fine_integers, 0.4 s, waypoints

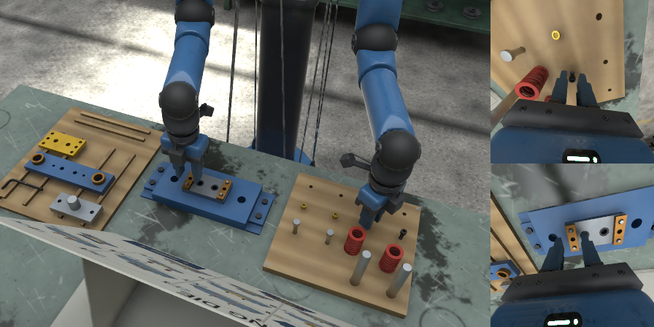R 498 -130 52, 0 0 -100, 14 99 0, 35. L 521 295 37, 0 0 -100, -78 62 0, 21. Base. Camera 1111 138 842, -64 -14 -75, -22 98 1
49829,-12989,5200,2172,31322,7,3478,52091,29493,3707,-13675,28270,-16,2136,0,0,0

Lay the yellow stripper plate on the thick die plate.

49104,-17647,6360,-808,31383,17,6984,52128,29506,3646,-13666,28250,-36,0,-9,-1,1
